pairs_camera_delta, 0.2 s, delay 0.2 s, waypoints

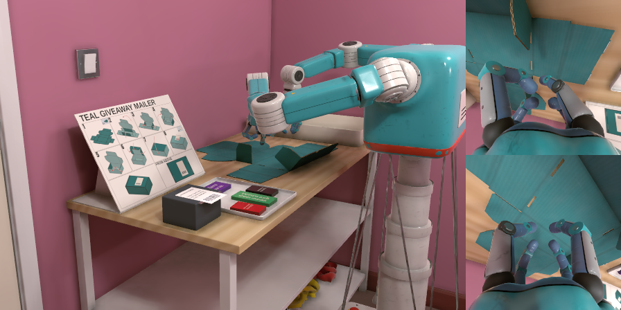R 215 -96 1955, -4 96 27, -66 18 -73, 31, tips 0 -23 121, 21 0 121, 0 22 121, -22 0 121. L 99 -46 1737, 9 87 49, 22 46 -86, 6, tips 0 0 123, 20 0 91, 0 -19 91, -20 0 91. Base. Camera 535, 0 -96 -27

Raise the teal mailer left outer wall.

R: position x=+50 y=+13 z=-48 rotation rx=+1.4 ry=+12.8 rz=+9.9 grip=+11 thumb thumb_x=+0 thumb_y=-5 thumb_z=+1 index index_x=+7 index_y=+0 index_z=+2 middle middle_x=+0 middle_y=+6 middle_z=+2 ring ring_x=-6 ring_y=+0 ring_z=+2 | L: position x=+40 y=+26 z=-55 rotation rx=-5.6 ry=-15.1 rz=-1.4 grip=+1 thumb thumb_x=+0 thumb_y=+0 thumb_z=+0 index index_x=+0 index_y=+0 index_z=+1 middle middle_x=+0 middle_y=+0 middle_z=+0 ring ring_x=+0 ring_y=+0 ring_z=+1 | base forward=+0 left=+0 turn_left=+0.0
